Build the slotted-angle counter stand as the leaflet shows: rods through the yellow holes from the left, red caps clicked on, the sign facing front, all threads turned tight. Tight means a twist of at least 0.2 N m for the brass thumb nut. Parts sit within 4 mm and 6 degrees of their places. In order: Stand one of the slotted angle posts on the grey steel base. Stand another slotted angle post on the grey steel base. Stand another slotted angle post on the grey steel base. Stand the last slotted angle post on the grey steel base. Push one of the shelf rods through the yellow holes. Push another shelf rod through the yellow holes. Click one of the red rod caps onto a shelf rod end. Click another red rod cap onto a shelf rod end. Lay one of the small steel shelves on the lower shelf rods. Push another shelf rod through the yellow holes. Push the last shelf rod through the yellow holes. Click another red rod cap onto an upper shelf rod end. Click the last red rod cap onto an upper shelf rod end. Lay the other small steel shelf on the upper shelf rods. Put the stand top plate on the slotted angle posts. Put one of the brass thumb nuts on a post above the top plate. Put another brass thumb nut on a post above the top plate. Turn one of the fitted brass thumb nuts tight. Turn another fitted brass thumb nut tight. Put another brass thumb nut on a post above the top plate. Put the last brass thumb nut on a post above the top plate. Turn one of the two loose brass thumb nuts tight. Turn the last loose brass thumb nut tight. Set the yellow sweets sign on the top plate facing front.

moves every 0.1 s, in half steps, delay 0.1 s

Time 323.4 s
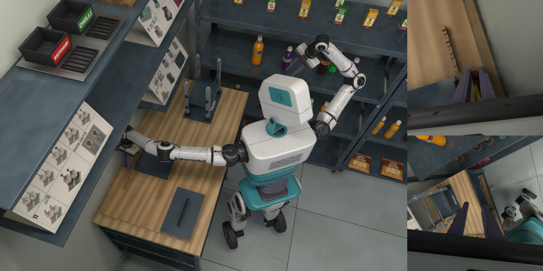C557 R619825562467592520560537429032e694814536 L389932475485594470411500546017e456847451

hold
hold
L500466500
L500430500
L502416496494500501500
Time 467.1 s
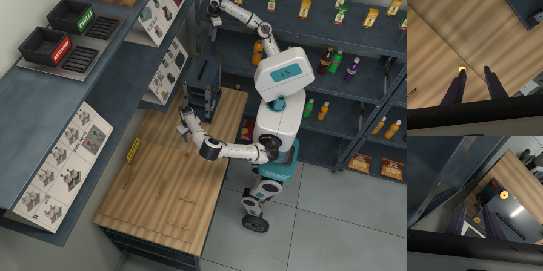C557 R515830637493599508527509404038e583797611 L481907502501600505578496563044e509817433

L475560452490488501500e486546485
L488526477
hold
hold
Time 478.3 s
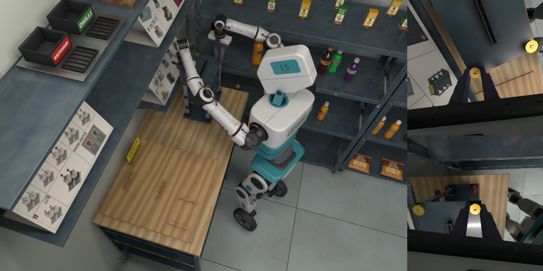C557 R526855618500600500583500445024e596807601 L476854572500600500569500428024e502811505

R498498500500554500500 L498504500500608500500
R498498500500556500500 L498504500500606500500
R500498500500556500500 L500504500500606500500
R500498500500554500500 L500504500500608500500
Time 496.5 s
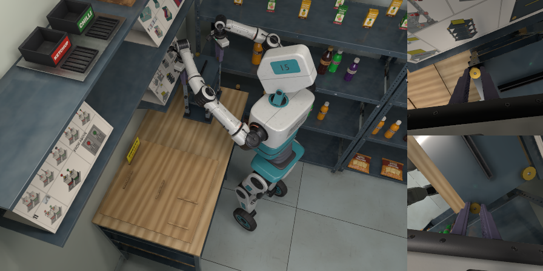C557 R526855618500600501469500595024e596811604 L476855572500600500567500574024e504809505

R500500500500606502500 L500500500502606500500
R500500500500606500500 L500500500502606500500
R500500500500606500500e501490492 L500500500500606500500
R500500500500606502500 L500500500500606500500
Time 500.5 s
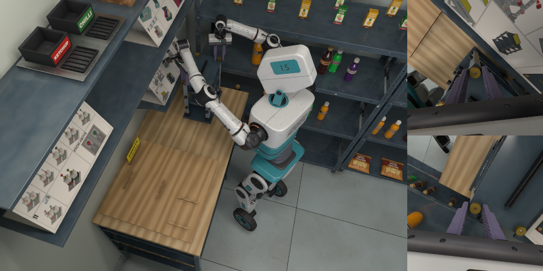C557 R526855619499600500403499475034e596813605 L476855572500600500430500571034e506806505

R500500498500394498500 L500500500500392498500
R500500500500394498500 L500500500500392498500
R498500500500400500466 L500500500498402500466
R500500500500440500500 L500500500498442500500
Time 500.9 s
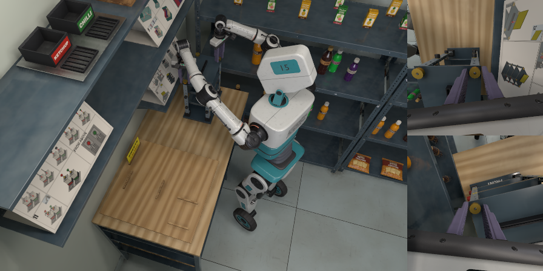C557 R526855618500600500451500413034e595814605 L476855572500600500400500499034e507805506

L502500500500482500500
R500500500500498500500 L500500498
hold
hold
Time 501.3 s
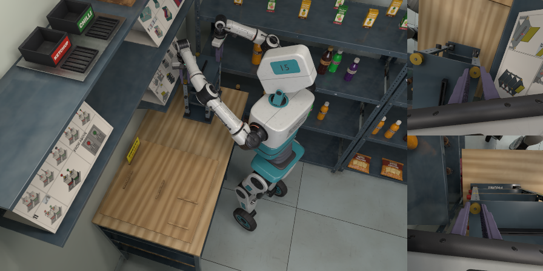C557 R526855618500600500459500409025e595814605 L476855572500600500400500491025e507805506

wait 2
R500500500500546500500 L500500498500544500500
R500500500500592500500 L500500498500590500500e498500500
R500500500500604500500 L500500498500606500500
R500500500500606500500 L500500500500606500500
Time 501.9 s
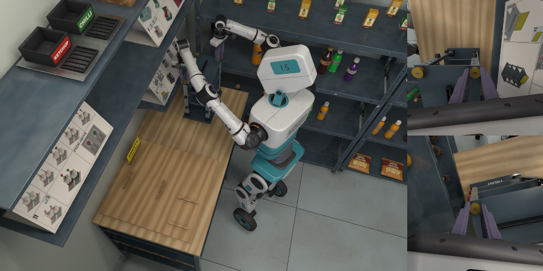C557 R526855618500600500423500436025e595814605 L476855572500600500406500534024e506805505

R500500500500606500500 L500500500500606500500
R500500500500606500500 L500500500500606500500
R500500500500606500500e504488496 L500500500500606500500
R500500500500606500500 L500500500500606500500
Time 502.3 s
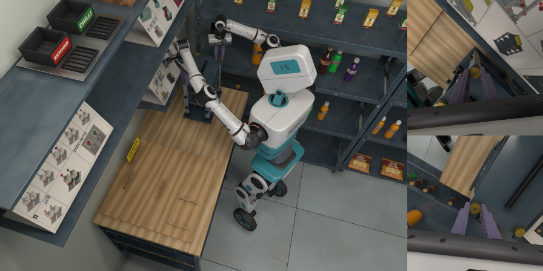C557 R526855618500600500401500512025e595813604 L476855572500600500461500592024e505807505

R500500500500608500500 L500500500500608500500
R500500500500608500500 L500500500500608500500
R500500500500606500500 L500500500500606500500
R500500500500606500500 L500500500500606500500
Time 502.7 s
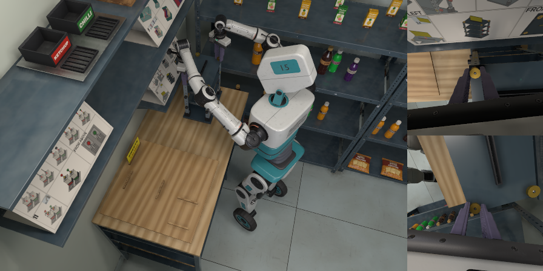C557 R526855618500600500442500581024e596811604 L476855572500600500541500591024e504808505

R500500500500606502500 L500500500502606500500
R500500500500606502500 L500500500502606500500
R500500500500606500500 L500500500500606500500e500502502
R500500500500606500500 L498500500500606500500
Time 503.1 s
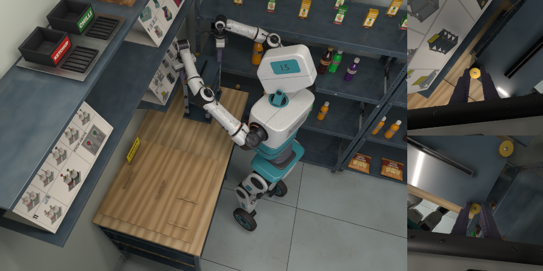C557 R526855618500600500520500598024e596811603 L476855572500600500595500532024e503810505

R500500500500606500500 L500500500500606500500
R500500500500606500500 L500500500500606500500
R500500500500608500500 L500500500500608500500
R500500500500608500500e501488494 L500500500500608500500
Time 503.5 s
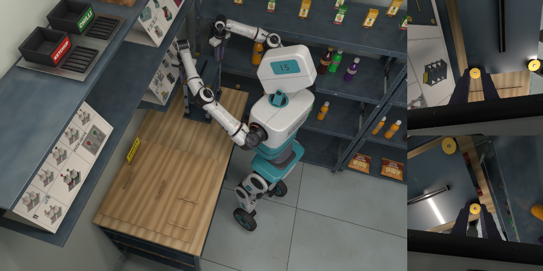C557 R526855618500600500585500552024e596810603 L476855572500600500588500452024e502811505

R500500500500606500500 L500500500500606500500
R500500500500606500500 L500500500500606500500
R500500500500606500500 L500500500500606500500
R500500500500606500500 L500500500500606500500
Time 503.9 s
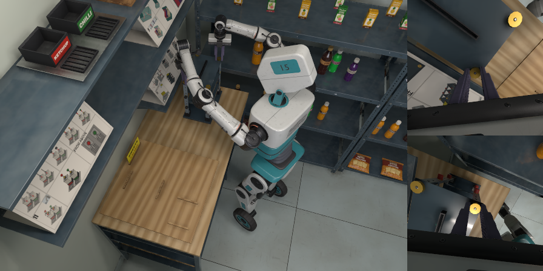C557 R526855618500600500596500473024e596807602 L476855572500600500525500403024e501812505

R500500500500606500500 L500500500500606500500
R500500500500606500500 L500500500500606500500
R500500500500606500500 L500500500500606500500
R500500500500592500510 L500500500500596500510e502498500
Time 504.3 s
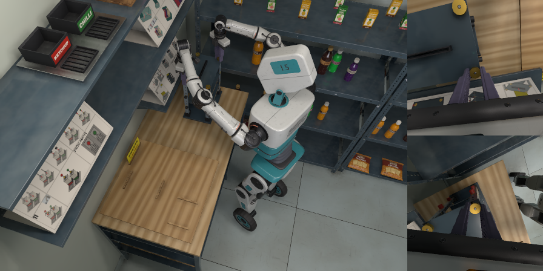C557 R526855618500600500546500411024e596806601 L476855572500600500446500416024e501813506

R500500500500520500500 L500500500500540500500
R500500500500442500500 L500500500500478500500
R500500500500408500500 L500500500500452500500
R500500500500402500500 L500500500500446500500
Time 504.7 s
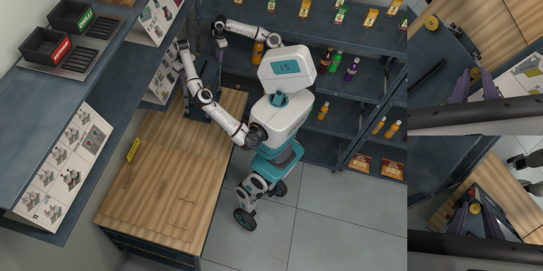C557 R526855618500600500549500413034e596807601 L476855572500600500433500425034e501813506

R500500500500402500500 L500500500500446500500
R500500500500402500500e500500500 L500500500500448500500
R500500500500402500500 L500500500500448500500
R500498498500402500500 L500498500500448500500
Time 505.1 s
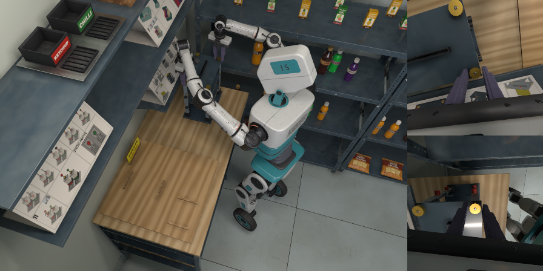C557 R526855618500600500595500470034e596808602 L476855572500600500469500405034e502812506

R500500500500402500500 L500498500500448500500
R500500502500402500500 L500500500500448500500
R502500500500402500500 L500500500500448500500
R500500500500402500500 L500500500500448500500
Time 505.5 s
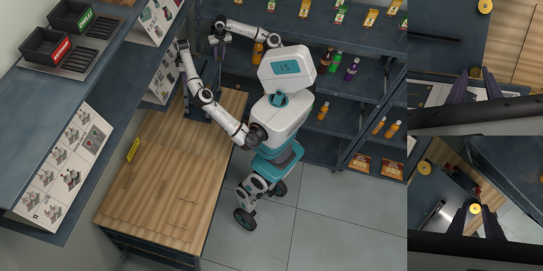C557 R526855618500600500590500544034e596809603 L476855572500600500509500400034e502812506

R500500500500402500500 L500500500500448500500
R500500500500402500500 L500500500500448500500
R500500500500404500500 L500500500500448500500
R500500500500404500500 L500500500502448500500
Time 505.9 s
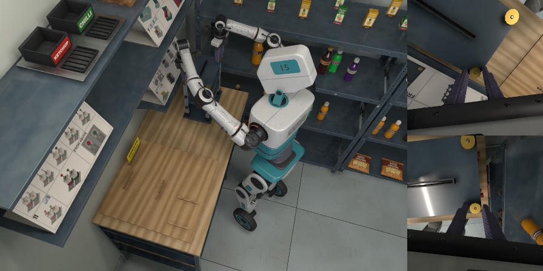C557 R526855618500600500535500594034e596811604 L476855572500600500548500412034e502812506

R500500502500402500500 L500500500502448500500
R500500500500408500466 L500500500500452500466
R500500500500444500500 L500500502500472500500
L500500500500492500500
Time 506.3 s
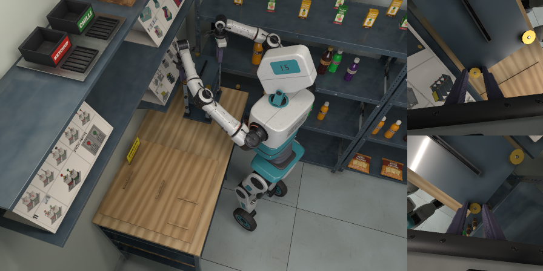C557 R526855618500600500467500595034e596812604 L476855572500600500576500435034e502811505

hold
hold
hold
hold
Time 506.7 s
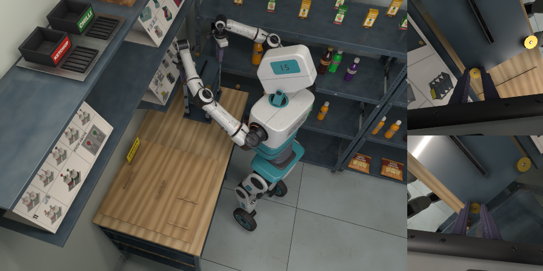C557 R526855618500600500465500594025e596812604 L476855572500600500577500436025e502811505

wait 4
L498500498
hold
hold
R500500500500540500500 L498500498500510500500
R500500500500580500500 L498500500500522500500e504494502
R500500500500592500500 L498500500500526500500
R500500500500594500500e501488494 L498500500500526500500
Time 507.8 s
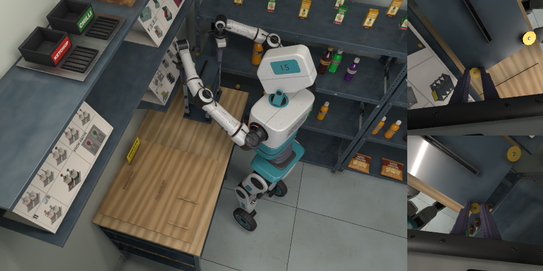C557 R526855618500600500503500600024e596811604 L476855572500600500570500428024e502811505

R500500500500594500500 L498500500500526500500
R500500500500594500500 L500500500500526500500
R500500500500594500500 L500500500500526502500
R500500500500594500500 L500500500500526502500
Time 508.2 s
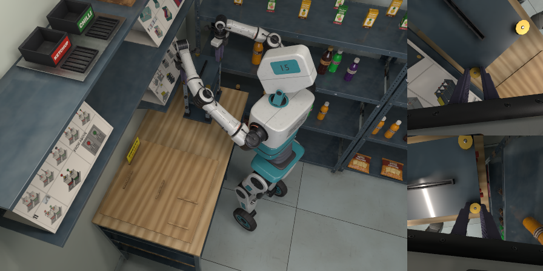C557 R526855618500600500569500572024e597809603 L476855572500600500554500416024e502811505

R500500500500594500500 L500500500500526500500
R500500500500594500500 L500500500500526500500
R500500500500594500500 L500500500500528500500
R500500500500588500500 L500500500500526500500
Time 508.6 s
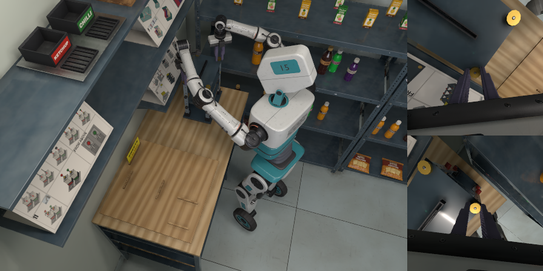C557 R526855618500600501600500509024e597808602 L476855572500600500537500407024e502811505

R500500500500554500500 L500500500500516500500
hold
R500500500500504500500
hold
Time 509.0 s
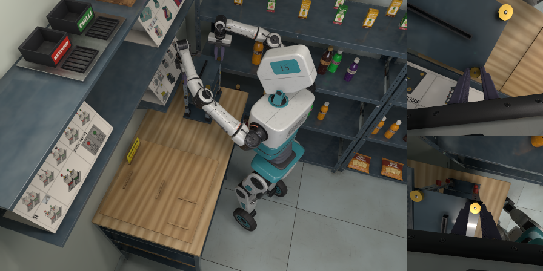C557 R526855618500600500597500477024e597808602 L476855572500600500529500404024e502812505

R500500500500508500500 L500500500500506500500
R500500500500532500500 L500500500500530500500
R500500500500552500500 L500500500500552500500
R500500500500538500500 L500500500500540500500
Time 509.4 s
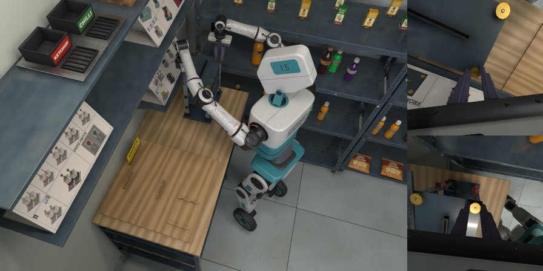C557 R526855618500600500593500463024e597808602 L476855572500600500514500401024e502812505

R500500500500516500500
hold
hold
hold
hold
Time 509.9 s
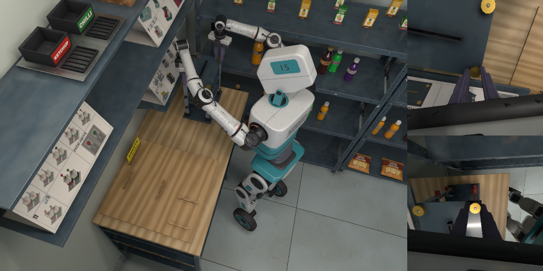C557 R526855618500600500588500452025e596808602 L476855572500600500503500400025e502812506

L502500500
hold
hold
R500500500500502500513 L502500500500502500513
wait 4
L500500500
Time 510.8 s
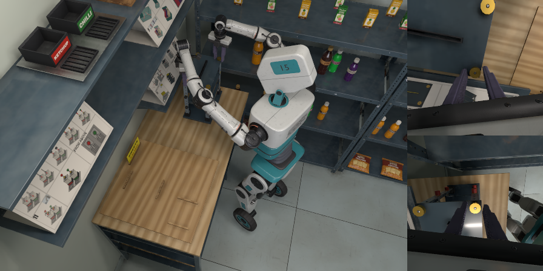C557 R526855618500600500587500452038e596808602 L476855572500600500502500400038e502812505

R500482500 L502482500
R500452498 L504448498
R506444481 L521440492
R517466454 L548466481
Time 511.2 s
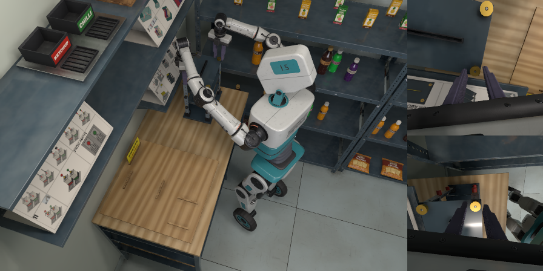C557 R526849618500600500587500451038e594805598 L477848572501600501502501400038e505809507

R524484437 L563486467498498500500
R526494427e547464509 L556492444500490500500e475466416
R529498416 L546494423500482500500e475466398
R531498410 L534496406500478498500e475482396
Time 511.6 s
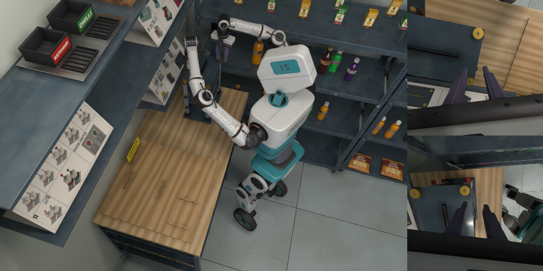C557 R531845603500600501587501451038e605797600 L489845562499600500507500400038e499802489

R531500410 L522494401500476498500
R529502412 L512494402500474498500e490492403
R531500414 L506494401500474496500e500490403
R531498412 L499494400498474496500e502500407
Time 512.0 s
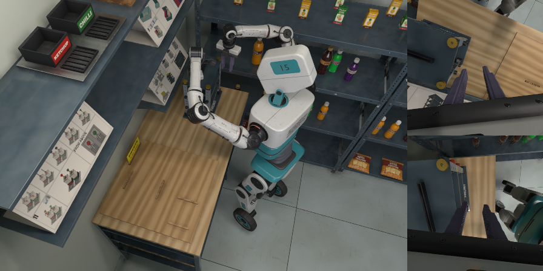C557 R538845583500600501587501451038e610792598 L494843541499600501525501403038e497800466

R529498416 L493492400498474498500e499512414
R521500433 L486492403498472498500e499520418
R515502456 L478494404498472498500e502524421
R508502477 L474494404498474498500
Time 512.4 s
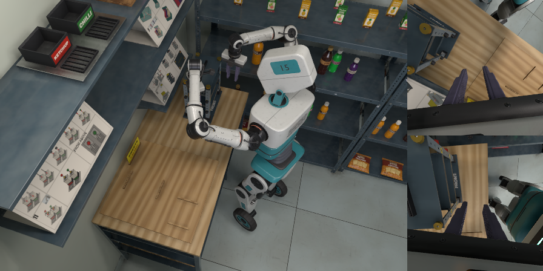C557 R544845567500600501587501451038e612789595 L491842519500600501545501411038e497804447

L474494408498474500500e509526431
L479496430498478500500e516510446
L485496453498486500500e518498464
L494498477498494500500e512496483
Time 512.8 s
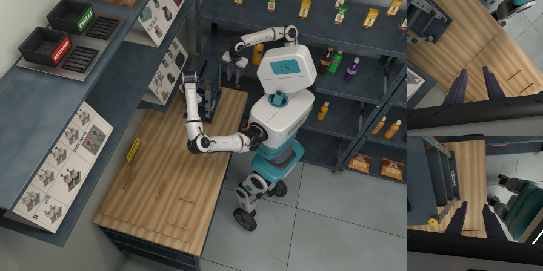C557 R544845565500600501587500451038e612788595 L486840501500600501560501420038e500808435

hold
hold
hold
hold
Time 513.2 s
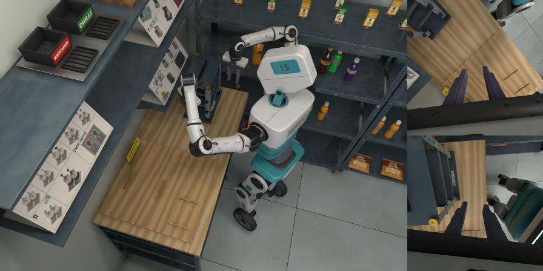C557 R544845565500600500587500451038e612789595 L486840499500600500561500421038e500807434

hold
B500500495
B500500487
B500500478
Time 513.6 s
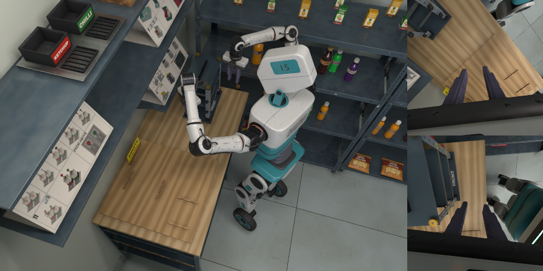C557 R545845566500600501586500450038e614788594 L486840502500600500559500419038e499807436

R502500502 L500500502 B500500469
B500500461
L500500502 B500500453
B500500445
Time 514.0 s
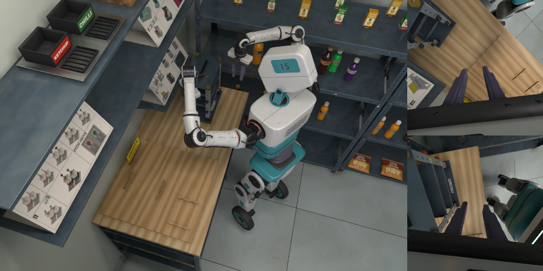C557 R554845574500600500580500440038e625788593 L487840516500600500549500413038e492807450

L500500502 B500500439
B500500434
B500500430
B500500426
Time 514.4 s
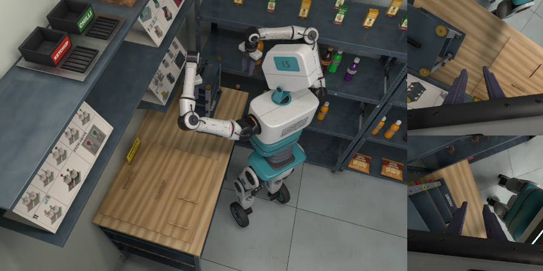C557 R569845584500600500566500425038e644788589 L492840541500600500531500405038e484807475

R502500500 B500500423
B500500421
B500500421
B500500421
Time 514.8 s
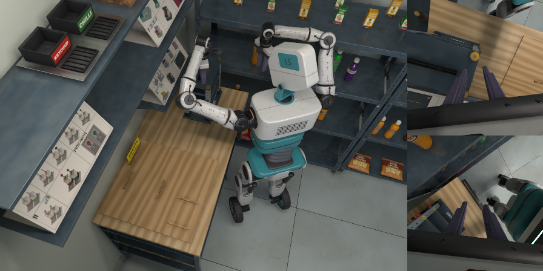C557 R591845591500600500546500411038e664788578 L506840569500600500507500400038e482807506

L500500500 B500500423
B500500426
B500500430
B500500434
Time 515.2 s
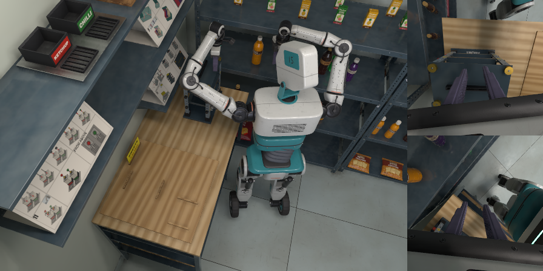C557 R612845593500600500524500403038e680788563 L524840591500600500483500401038e486807536

B500500440
B500500446
B500500453
B500500461
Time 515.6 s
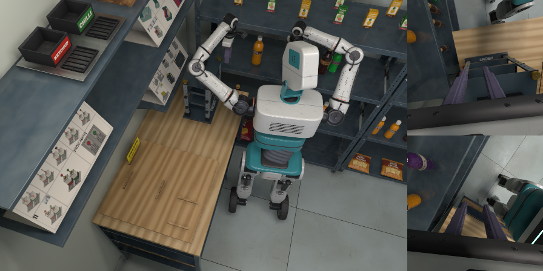C557 R628845591500600500507500400038e690788550 L541840604500600500467500406038e494807556

R498500500 B500500470
L498500498 B500500479
B500500488
R498500500 B499500495
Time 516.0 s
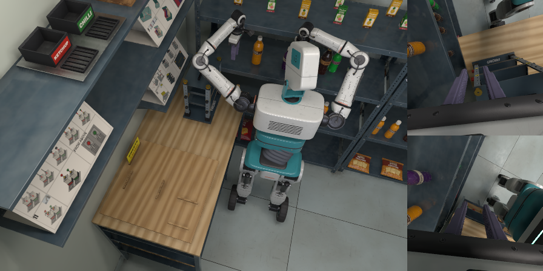C557 R634845590500600500500500400038e693788544 L548840609500600500460500408038e498807564

L498500500 B492500499
B480500500
B468500499
B458500499
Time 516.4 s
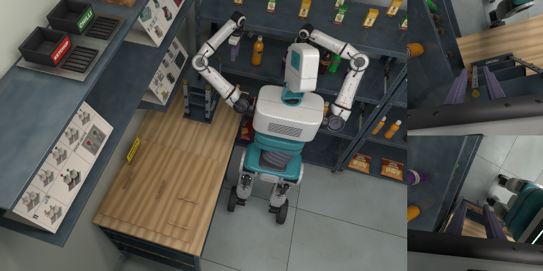C557 R632846582500600500500500400038e691789537 L546841602500600500460500408038e496807557

B449500499
B443500498
R500498498 B439500498
B437500498
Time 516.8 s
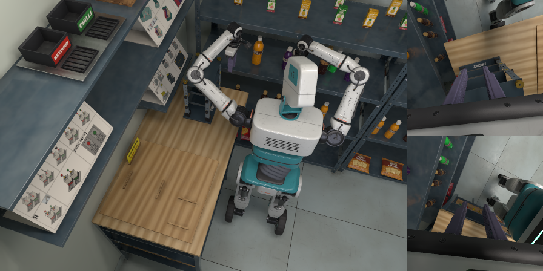C557 R626845558500600500499500400038e685788512 L540840578500600500460500409038e490807534

B438500498
B442500498
B448500498
B456500499
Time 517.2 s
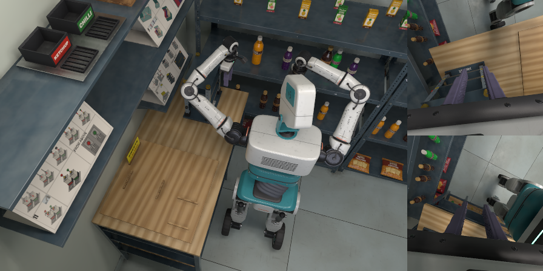C557 R620845532500600500499500400038e678788486 L534840552500600500459500409038e484807509

B466500499
B477500499
B488500500
B497500504
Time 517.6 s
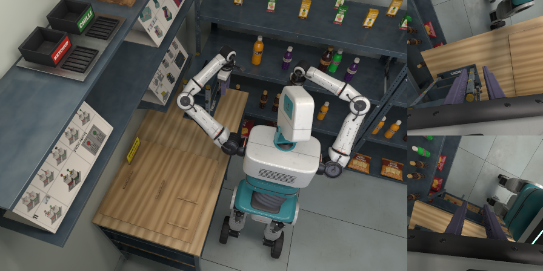C557 R617845521501600501499501400038e675788475 L531840541500600500459500409038e481807498

B501500515
B501500530
R496500498 L498500498 B500500544
R496498498500498500500 L496498496 B499500555
